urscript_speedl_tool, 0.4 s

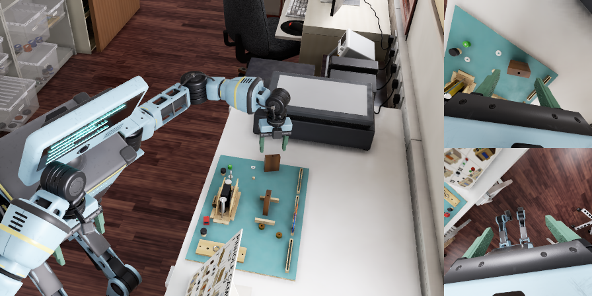R -326 924 732, 0 100 0, -62 0 -79, 110. L 202 1139 1349, 0 100 0, 99 0 12, 72. Base. Camera 1257, 1 65 76, 100 -1 0

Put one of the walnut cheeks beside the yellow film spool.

speedl(in_tool([0.000, 0.000, 0.000, 0.00, 0.00, 0.00]), a=5) # right
rq_move(0) # right
speedl(in_tool([0.004, 0.006, 0.007, 0.01, -0.01, -0.02]), a=5) # left
rq_move(87) # left
set_base([0.000, 0.000, 0.000])
